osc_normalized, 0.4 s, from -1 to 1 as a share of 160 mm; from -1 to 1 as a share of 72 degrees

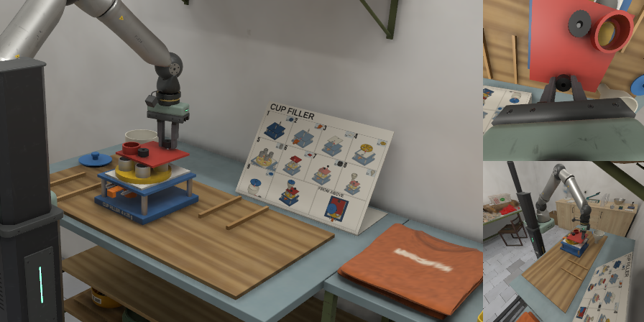R -21 -540 976, 0 0 -100, 95 32 0, 29. Base. Camera -1266 688 1590, 58 -73 -35, -77 -64 5

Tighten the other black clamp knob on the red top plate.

[-0.004, -0.004, -0.001, -0.001, -0.001, -0.713, 1.00, 0.000, 0.000, 0.000]
